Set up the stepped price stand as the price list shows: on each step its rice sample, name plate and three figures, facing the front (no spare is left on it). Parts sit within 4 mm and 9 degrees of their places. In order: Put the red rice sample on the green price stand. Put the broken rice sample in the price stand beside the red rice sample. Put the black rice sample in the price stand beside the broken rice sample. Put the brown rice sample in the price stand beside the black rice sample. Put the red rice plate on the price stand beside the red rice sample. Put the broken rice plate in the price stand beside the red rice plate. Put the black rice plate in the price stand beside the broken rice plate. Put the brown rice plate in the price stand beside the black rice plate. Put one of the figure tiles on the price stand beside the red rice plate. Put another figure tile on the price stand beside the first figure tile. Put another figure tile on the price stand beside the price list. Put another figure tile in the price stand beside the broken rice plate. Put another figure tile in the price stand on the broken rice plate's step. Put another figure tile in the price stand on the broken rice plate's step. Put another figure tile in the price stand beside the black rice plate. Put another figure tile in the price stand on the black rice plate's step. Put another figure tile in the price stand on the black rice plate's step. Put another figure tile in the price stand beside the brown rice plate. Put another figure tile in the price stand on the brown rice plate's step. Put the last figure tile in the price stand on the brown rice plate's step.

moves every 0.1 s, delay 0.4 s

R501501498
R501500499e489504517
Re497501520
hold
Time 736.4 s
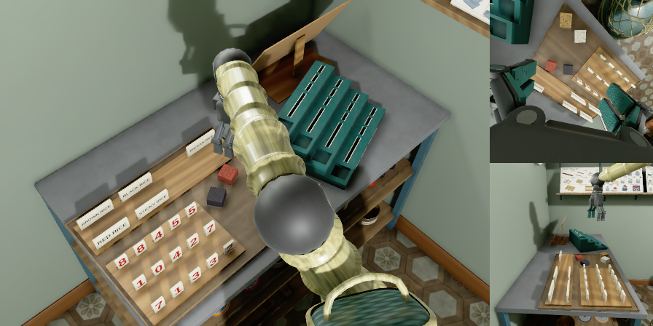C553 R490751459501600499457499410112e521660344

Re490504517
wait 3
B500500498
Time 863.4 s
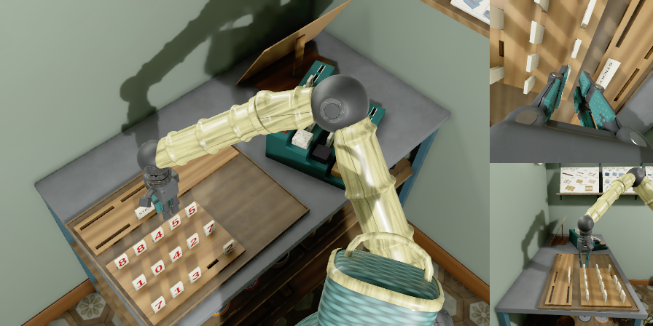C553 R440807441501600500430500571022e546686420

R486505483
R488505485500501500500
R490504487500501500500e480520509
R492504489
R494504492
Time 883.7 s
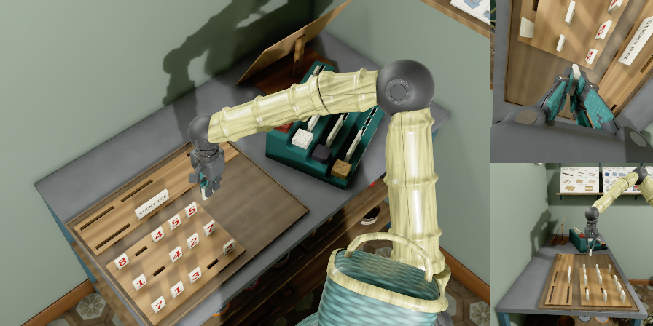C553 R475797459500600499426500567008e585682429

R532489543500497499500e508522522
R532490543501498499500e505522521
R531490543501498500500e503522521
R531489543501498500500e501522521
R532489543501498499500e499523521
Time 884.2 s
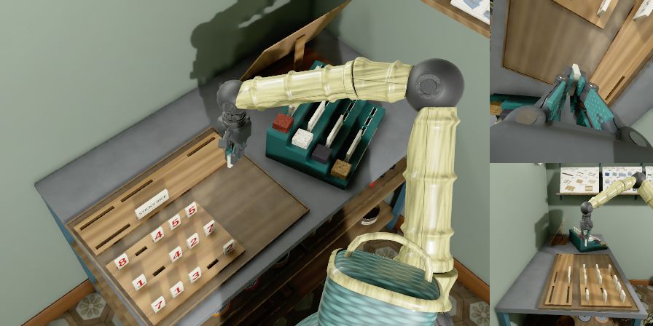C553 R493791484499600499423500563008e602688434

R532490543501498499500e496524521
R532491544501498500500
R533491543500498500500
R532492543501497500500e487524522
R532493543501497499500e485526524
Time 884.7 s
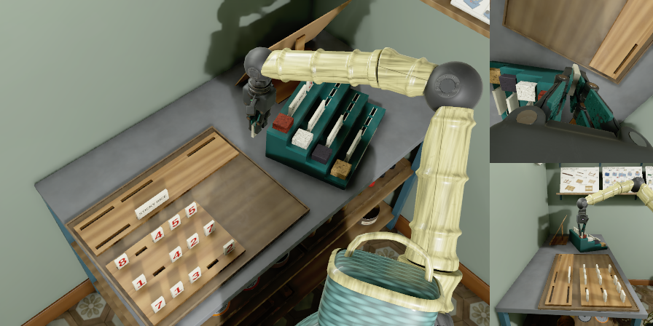C553 R510785508500600499420500560008e613695439

R533495544501498499500e482527525
R532497544501498500500e478527524
R532498543501498500500e475529525
R532498543501498499500e472531526
R532499544501498499500e468532527
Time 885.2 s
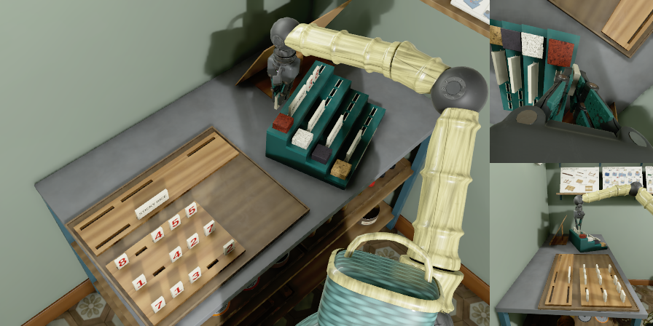C553 R528780532500600499417500556008e618703445

R532499544501497500500e464534528
R532498542501497500500e461537528
R531498540501498499500e455541528
R528499536501498499500e450543528
R524502531e448546528
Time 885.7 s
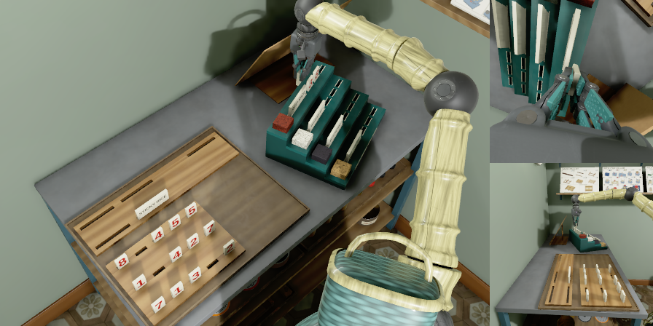C553 R545780557499600499415500553008e615713452

R519509523502499499500e451545527
R514516515e456544524
R507519507e461540521
R503518502e466535517
R501513498e468531517
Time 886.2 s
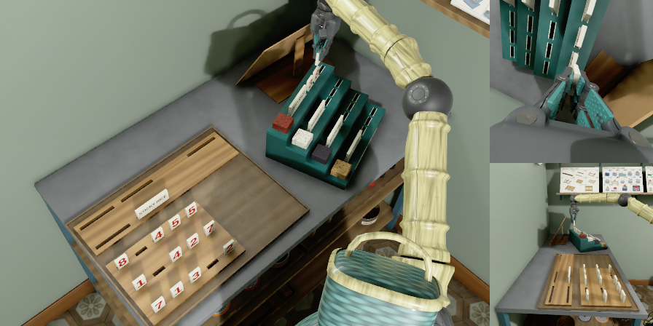C553 R561780577499600498413500549008e606725460

R501508497
R501504497
hold
hold
hold
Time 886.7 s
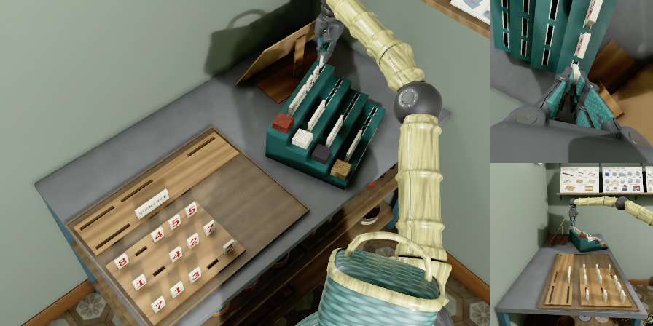C553 R563789581500600500413500549008e606730462

hold
R502499497
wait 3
R501501497
R501504498499500499500
R502506498
R501506497
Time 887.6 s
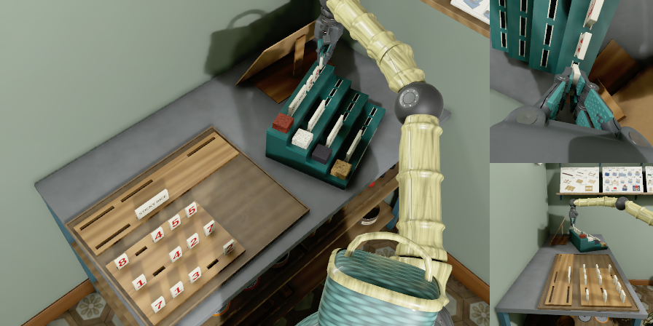C553 R563790582499600500413500549008e607730462

R502503497501500500500
R502502497
R502503497
R502504497
R502504497
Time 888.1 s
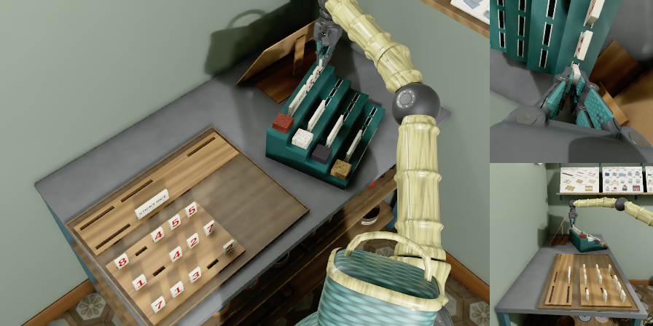C553 R563793582500600499413501549008e606731463

R501504497
R501504497
R502503497
R502501497
hold
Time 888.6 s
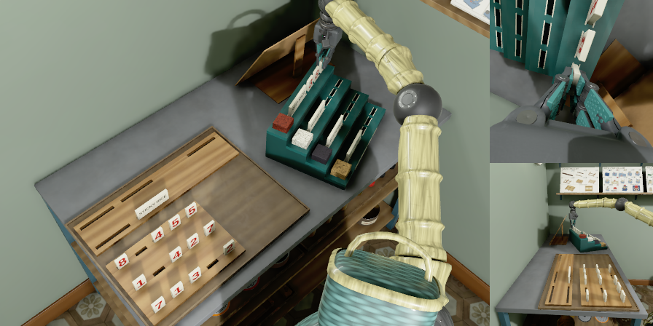C553 R563795582500600499413500549008e606732463

hold
R502499497500500500514
hold
hold
hold
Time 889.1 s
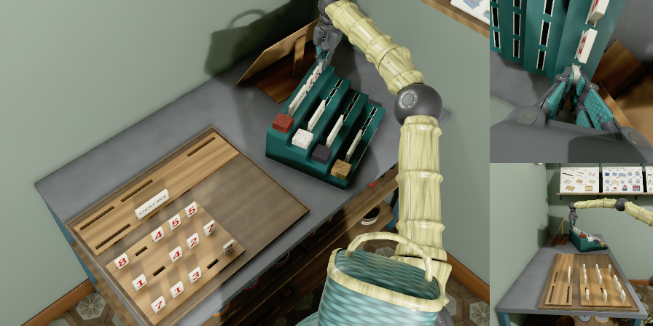C553 R563796582500600499413500549008e607732463

R501499497
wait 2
R501493498
R501485497
R500477494
R499474490
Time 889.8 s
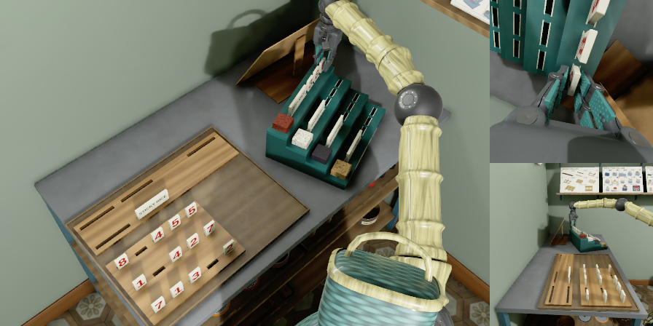C553 R563796582499600499413500548022e607732463

R495479482
R489487473500502499500
R484492463500503500500e497495498
R479494455500503500503e502493496
R478495451500503500500
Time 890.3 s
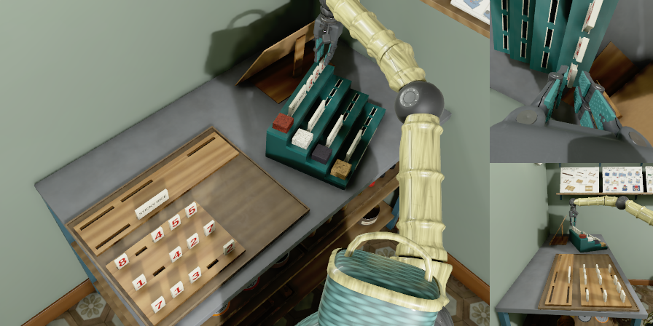C553 R562787580499600499412500548022e606728461

R477495450500503500500
R477495449499503500500
R477495449499503501500e491492497
R477496450499503501500e490494499
R478496450499503500500e488494499
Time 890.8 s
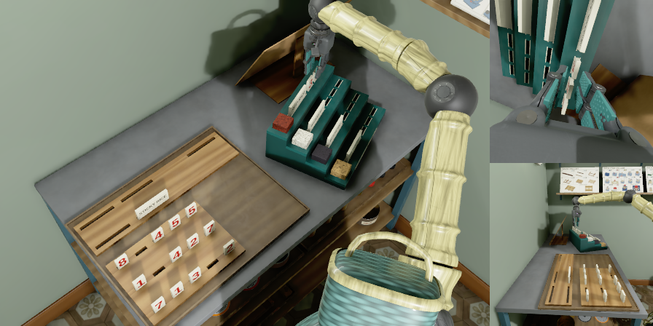C553 R550784556500600500415500553025e621712450

R477496450499503500500e485493499
R477496451499503500500e482493500
R479498455499503500500e480493501
R481500459e479495503
R484503463499502500500e479498505
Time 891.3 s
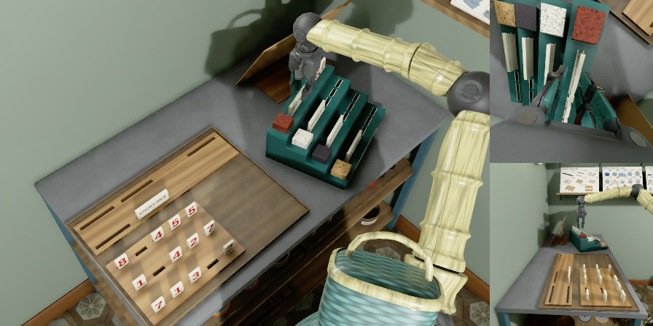C553 R538782529500600500418500558025e627702441

R484505465499502500500e478499507
R482509462499502501500e477498507
R480512456500503501500e475496505
R479514452500503500500e472496505
R478515452499503500500e469496506
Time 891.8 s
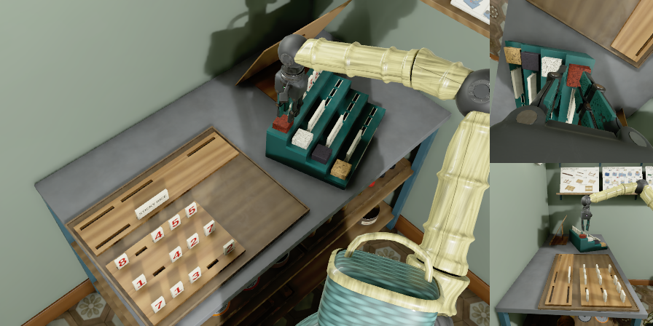C553 R527782508500600500421500561025e627695435

R477516452499503500500e468497507
R478517452500503500500e466497507
R479517453e465497507
R479516454499502501500e463497507
R479516455499503501500e462499507
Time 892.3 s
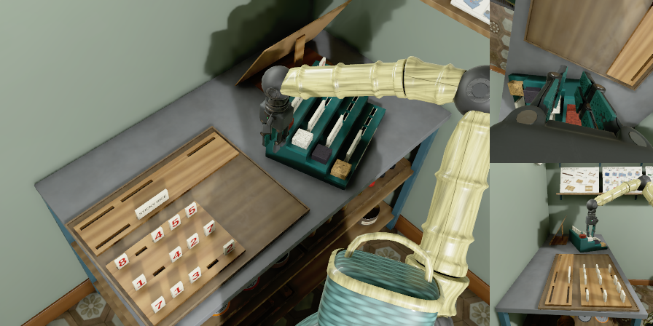C553 R515790484500600500424500565025e621688430

R480515457500503500500e462500507
R482514460500502500500
R482513462499502501500
R483513465499502501500
R485512467500502500500e464504509
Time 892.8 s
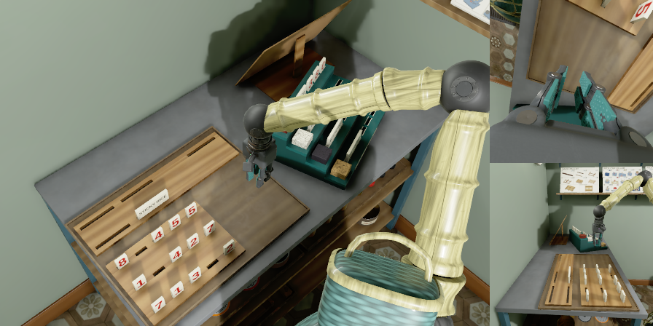C553 R504799460501600501428500569025e609682426

R486511469500502500500
R487510472
R488509474499501501500
R489508476e472509509
R490508478500501500500e473509510
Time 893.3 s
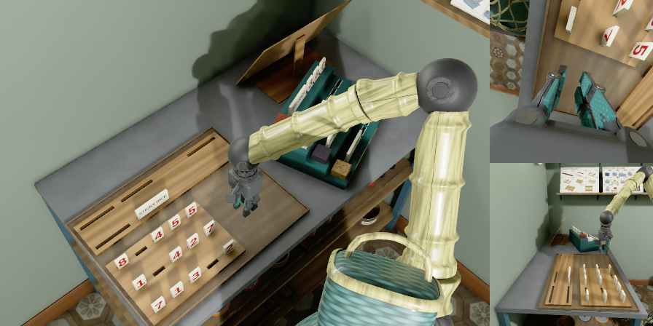C553 R495806441501600501430500572025e595677422

R492507480500501500500
R493506483
R494505486500501501500
R495505488
R496505490
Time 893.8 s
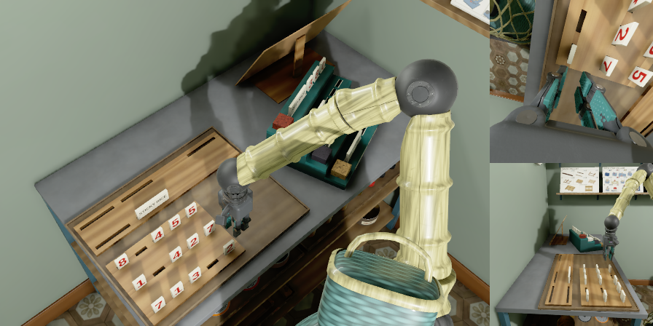C553 R490810430501600501431500573025e587675419

R498505494
R499504497
hold
R500501499
hold
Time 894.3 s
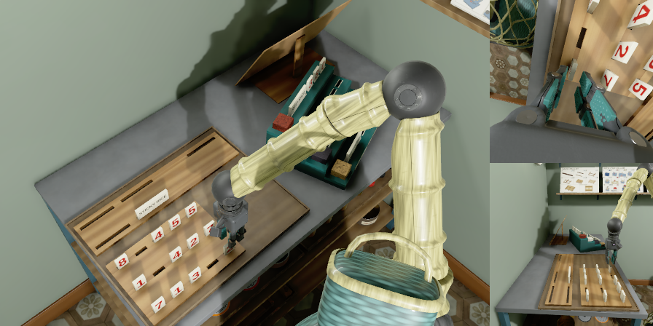C553 R487813424500600501432500574025e580673416

hold
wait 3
R501506498500500499500e488515519
R501512498
R500519498
R500522498
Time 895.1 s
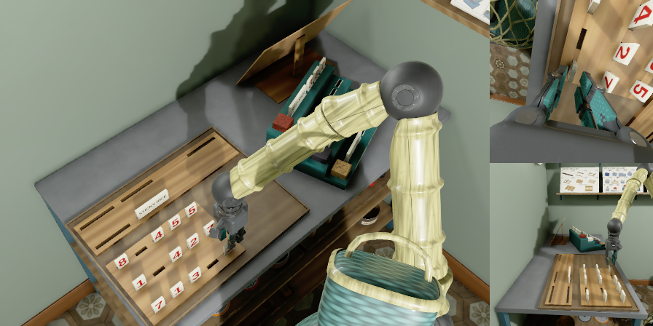C553 R487814424500600500432500574025e579673416

R500519499e479519519
R501514499e484518519
R501507499e489516518
Re492514516
hold
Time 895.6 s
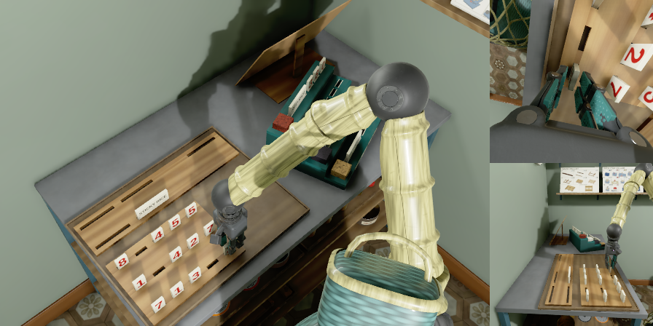C553 R487823424501600500432501574025e572676418

R500500499500500500475
hold
hold
hold
hold
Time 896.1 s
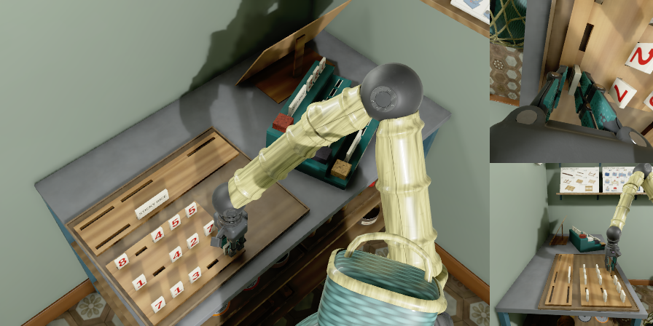C553 R487825424501600500432501573024e571677419

hold
hold
hold
R500494499
R500486499
R503481503e510508514
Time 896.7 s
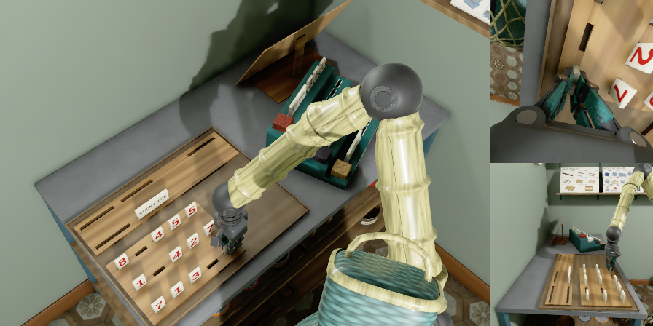C553 R487825424501600500432501573008e571677419

R507480509e515510517
R513482520e522513521
R519484530500498500500e527517525
R524485538500497500500e531519527
R528484543501497500500e532520526
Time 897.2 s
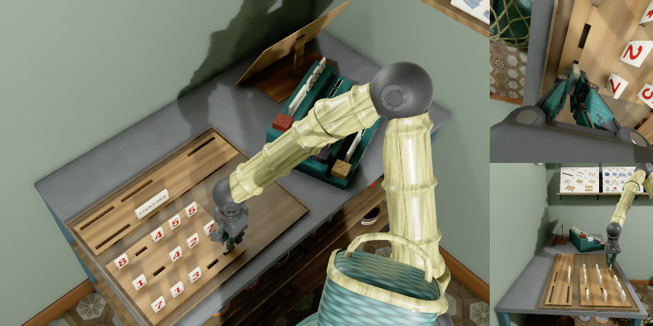C553 R488818426501600500432500573008e578675418

R528483544501497500500e531520524
R529482544501497499500e528521522
R528482545501496499500e524521521
R528483545501496499500e521521520
R528483545501497500500e517520519
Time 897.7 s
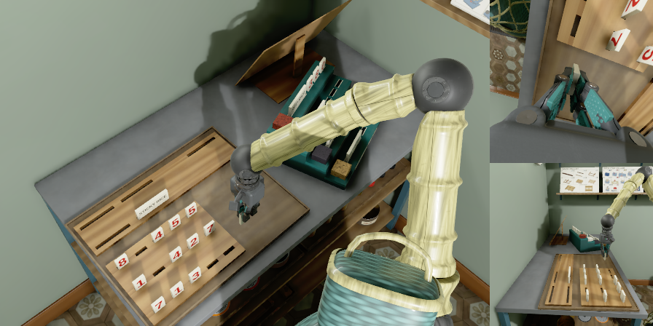C553 R501808447500600500429500570008e601679424

R528483544501497500500e514520518
R528482544501497499500e510520518
R528482545501497499500e507520518
R529483545501497499500e503519518
R529485545501497500500e500519519
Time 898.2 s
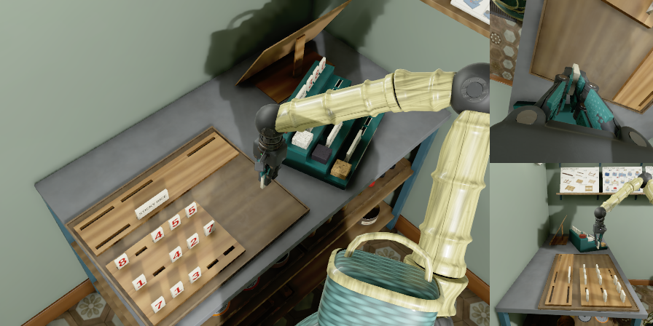C553 R516799471500600500424500565008e622687428

R529488546501496500500e496519520
R529491547501496499500e492520522
R529495547501497499500e490521524
R530498547501497500500e487521524
R530499547501496500500e485521525
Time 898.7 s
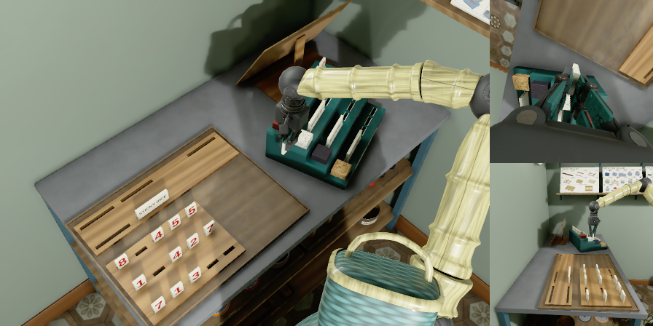C553 R532790496500600500420500560008e634695431

R530499547501496499500e482522526
R530499547501497499500e479521526
R529500547502497500500e476522527
R528499544502497500500e474521527
R526499541501497499500e472521526
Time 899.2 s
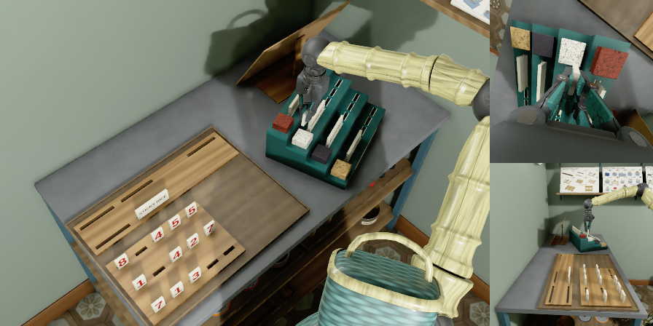C553 R547789520499600499417500555008e639702436

R522499535501497499500
R518501529
R511506518
R506513508
R502517502
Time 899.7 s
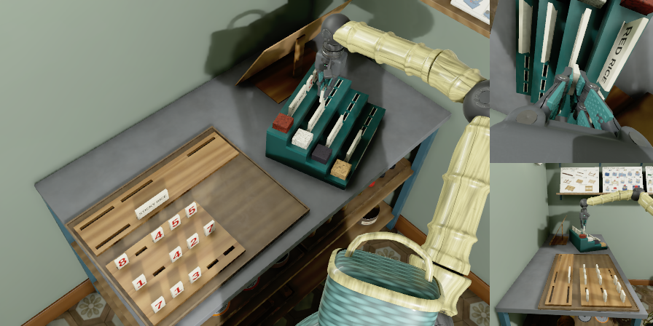C553 R563789546500600499413500550008e637712444

R501517500e479517518
R500513498
R501509498
R500504498
hold
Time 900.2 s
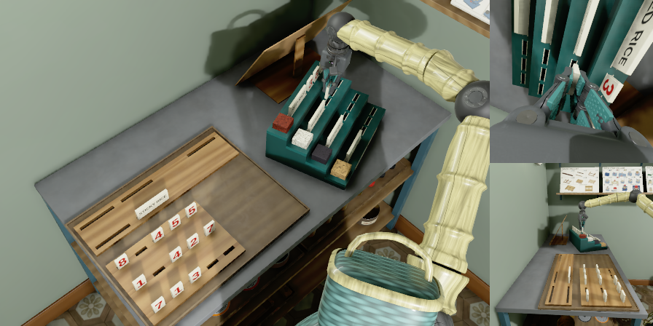C553 R566795552500600500413500549008e635715446

hold
hold
hold
hold
R501498498
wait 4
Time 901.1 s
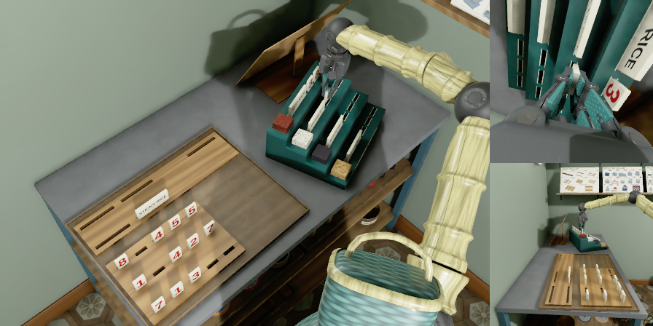C553 R566799552500600500413500549008e636716447

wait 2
R502501499500499499500
R503504499500499498500
R502505499
R501505498
R501503498
R502503498
R501503498
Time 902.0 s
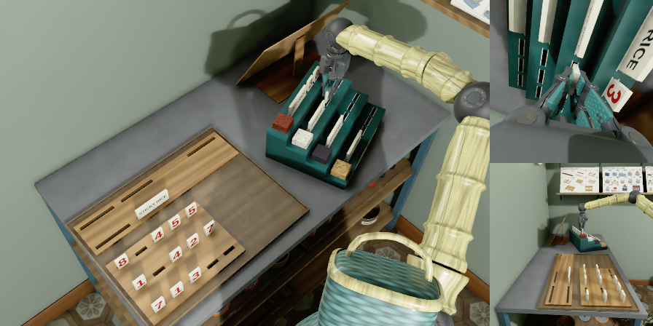C553 R566799552501600500413501548008e635717448

R501504498
R501504499
R501504499
R501504499
R501503498
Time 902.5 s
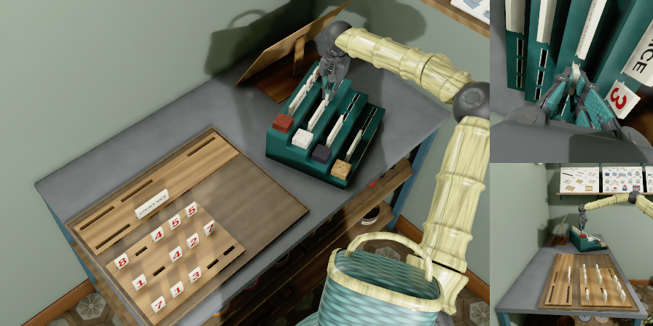C553 R566802552502600500413501548008e635717448

R501501498
hold
hold
R501500498500500500514
hold
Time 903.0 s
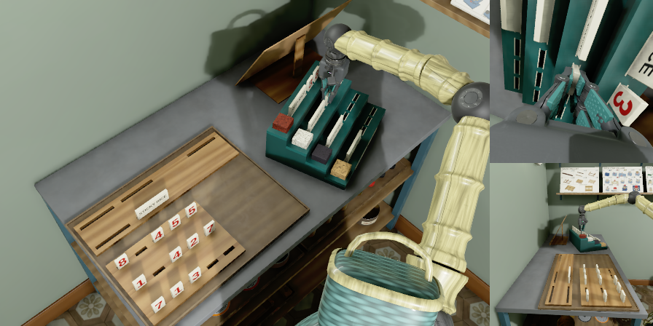C553 R567805552501600500413501548008e635718449

hold
hold
hold
hold
hold
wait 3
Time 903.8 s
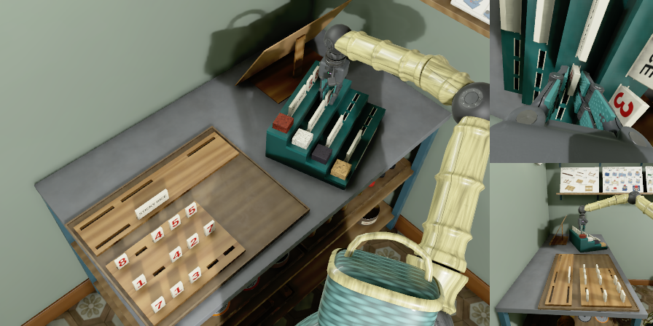C553 R567805552501600500413501548022e635718449

R501492499
R501485498
R499477495e479504510
R496474492e480502509
R491479484
R483486474500501500500
R476489464500502500500
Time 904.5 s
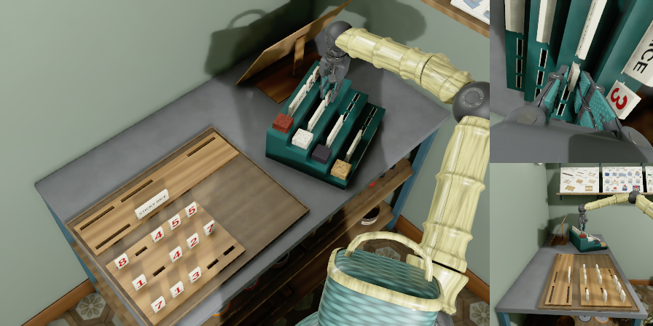C553 R567801551501600500413501548022e635717448

R472490458500503500500e480491502
R470492455500503500500e479492502
R470492454500503500500e477491502
R470492454499502500500e475489502
R469491454499502500500e473489503
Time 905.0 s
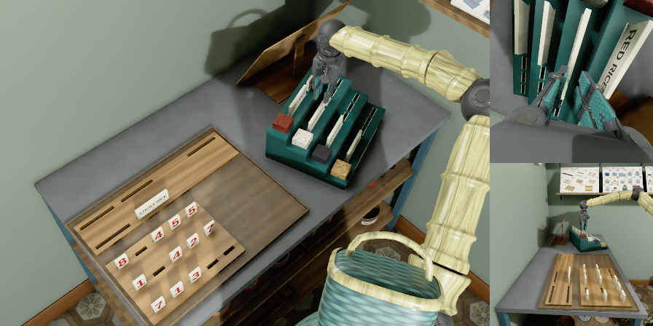C553 R556791536501600501414501551022e637708442

R469492455499503500500e471489504
R469492455499503501500e470489503
R471493458499503501500e470491504
R474494462e470493505
R475499463499502500500e469494507
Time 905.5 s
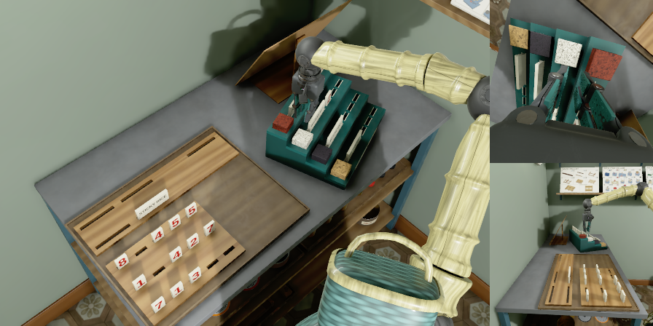C553 R539787512502600501416501555022e634698435

R474504462499502500500e467495508
R471508459500502501500e464495508
R470510456500503501500e462495508
R470511455499503500500e460495508
R469511455499503500500e457496508
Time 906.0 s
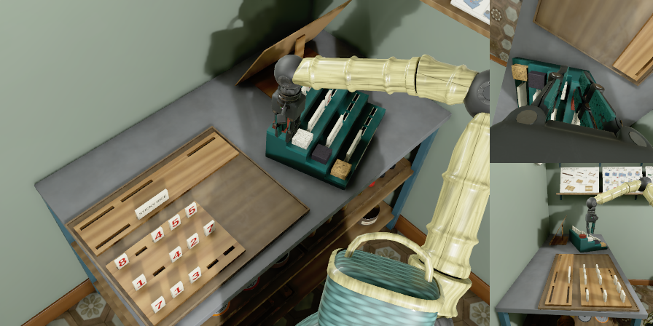C553 R524786492502600500419501558022e628690430

R469512455500502501500e456496507
R469511455500502501500e455497507
R469511455499503501500e453498507
R469511455499503501500e452499506
R469512455500503501500e451500505
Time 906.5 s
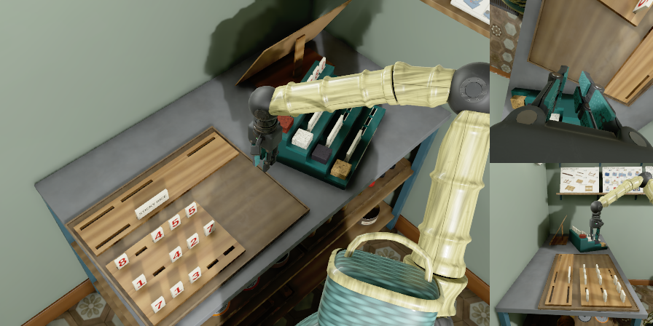C553 R507792468501600501422501562022e614683426

R469511455500502501500e450502504
R469511456499502501500e450503503
R469511456499503501500e450504502
R470511457e451505502
R472511459500502501500e452507502
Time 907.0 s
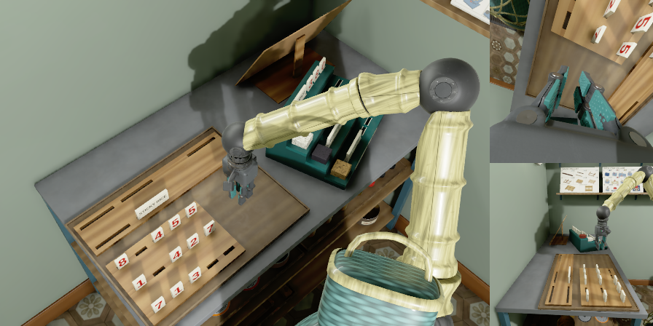C553 R490798444501600501425500566022e595676421

R473509462500502501500e455508502
R475509465500502501500e457510502
R476508467499502501500e460511502
R478508468499502501500e462512503
R479507470e464512503
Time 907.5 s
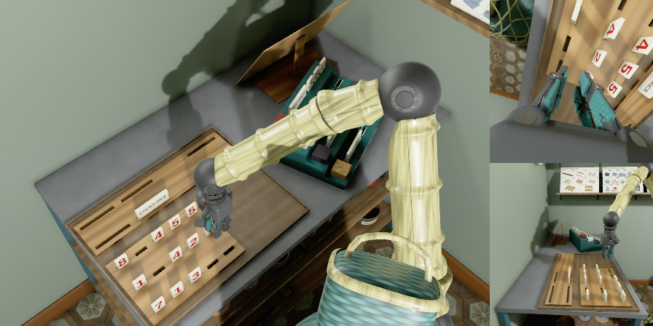C553 R475804422501600501428500569022e574672413

R481507473500501500500e466512504
R483506475500502500500e470513505
R485506477
R487505479500501501500
R488505482
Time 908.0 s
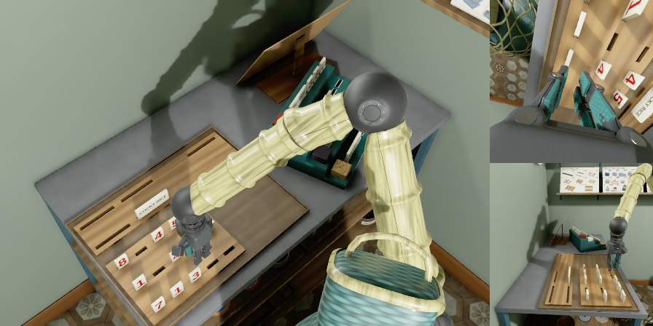C553 R463809406501600501430500571022e557671405

R489504484
R491504486499501500500
R493503488e484515515
R495504491e486515516
R497505495e487514515
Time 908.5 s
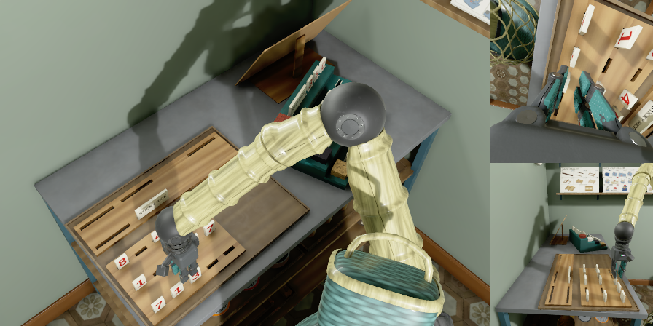C553 R455812396501600501431500573022e548671399

R499505497e489513516
Re491513517
hold
R500500499
hold
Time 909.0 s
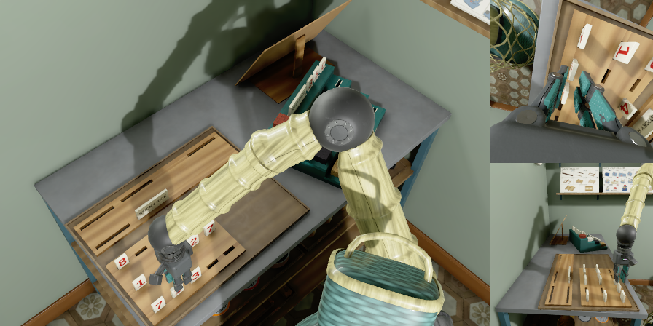C553 R453813393501600500432501573022e544672398

hold
hold
hold
R500501499
hold
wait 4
